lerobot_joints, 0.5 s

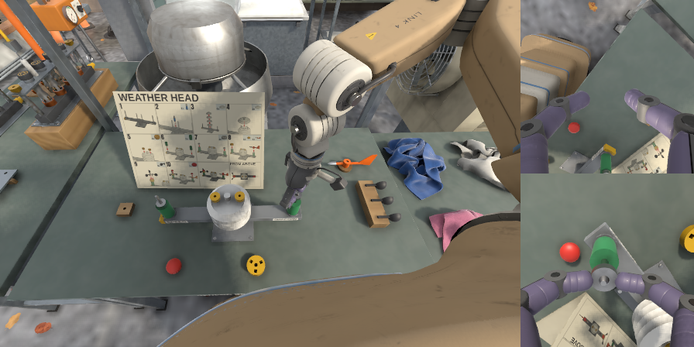R joints 110 27 -116 129 -66 4 69, 292 -203 146, -1 0 -100, -50 87 1, 18, tips 0 -20 130, 0 14 131. L joints 146 58 -137 117 -81 25 -20, 317 414 265, 0 0 -100, 94 34 0, 33, tips 0 25 146, 0 -24 146. Torso joints 598. Base. Camera 84 -26 598, 55 -22 -81, -37 -93 0
{"right_j1.pos": 109.6, "right_j2.pos": 27.2, "right_j3.pos": -115.6, "right_j4.pos": 128.9, "right_j5.pos": -66.5, "right_j6.pos": 3.5, "right_j7.pos": 68.6, "right_grip.pos": 14, "right_thumb_x.pos": 0.0, "right_thumb_y.pos": -20.3, "right_thumb_z.pos": 130.0, "right_index_x.pos": 0.0, "right_index_y.pos": 14.3, "right_index_z.pos": 130.7, "left_j1.pos": 146.3, "left_j2.pos": 58.0, "left_j3.pos": -136.9, "left_j4.pos": 117.4, "left_j5.pos": -81.1, "left_j6.pos": 24.7, "left_j7.pos": -20.2, "left_grip.pos": 26, "left_thumb_x.pos": 0.0, "left_thumb_y.pos": 25.0, "left_thumb_z.pos": 146.0, "left_index_x.pos": 0.0, "left_index_y.pos": -24.4, "left_index_z.pos": 146.4, "t1.pos": 598.1, "forward.pos": 0.0, "left.pos": 0.0, "turn_left.pos": 0.0}

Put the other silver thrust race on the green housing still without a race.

{"right_j1.pos": 104.9, "right_j2.pos": 26.6, "right_j3.pos": -117.6, "right_j4.pos": 126.8, "right_j5.pos": -65.3, "right_j6.pos": -1.5, "right_j7.pos": 66.8, "right_grip.pos": 2, "right_thumb_x.pos": 0.0, "right_thumb_y.pos": -16.1, "right_thumb_z.pos": 127.8, "right_index_x.pos": 0.0, "right_index_y.pos": 6.6, "right_index_z.pos": 126.6, "left_j1.pos": 146.3, "left_j2.pos": 58.0, "left_j3.pos": -136.9, "left_j4.pos": 117.4, "left_j5.pos": -81.2, "left_j6.pos": 24.7, "left_j7.pos": -20.2, "left_grip.pos": 26, "left_thumb_x.pos": 0.0, "left_thumb_y.pos": 25.0, "left_thumb_z.pos": 146.0, "left_index_x.pos": 0.0, "left_index_y.pos": -24.4, "left_index_z.pos": 146.4, "t1.pos": 598.1, "forward.pos": 0.0, "left.pos": -0.1, "turn_left.pos": 0.0}
